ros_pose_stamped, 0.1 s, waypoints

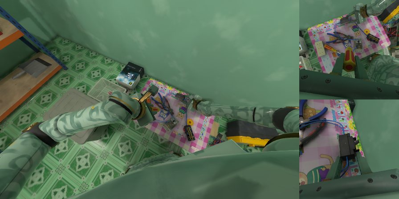R 518 -362 314, 69 14 -71, 60 -66 46, 38. L 424 -68 588, 13 -48 -87, -98 -17 -5, 25. Camera 298 -17 1013, 38 -11 -92, -29 -96 0
right_pose: {position: {x: 0.5177, y: -0.3622, z: 0.3136}, orientation: {x: 0.831, y: 0.404, z: 0.370, w: 0.095}}
right_gripper: {position: 0.0381}
left_pose: {position: {x: 0.4241, y: -0.0681, z: 0.5880}, orientation: {x: 0.734, y: -0.628, z: 0.212, w: 0.148}}
left_gripper: {position: 0.0253}

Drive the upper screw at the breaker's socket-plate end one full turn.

right_pose: {position: {x: 0.5181, y: -0.3620, z: 0.3167}, orientation: {x: 0.813, y: 0.428, z: 0.373, w: 0.129}}
right_gripper: {position: 0.0284}
left_pose: {position: {x: 0.4244, y: -0.0684, z: 0.5884}, orientation: {x: 0.737, y: -0.625, z: 0.211, w: 0.147}}
left_gripper: {position: 0.0154}
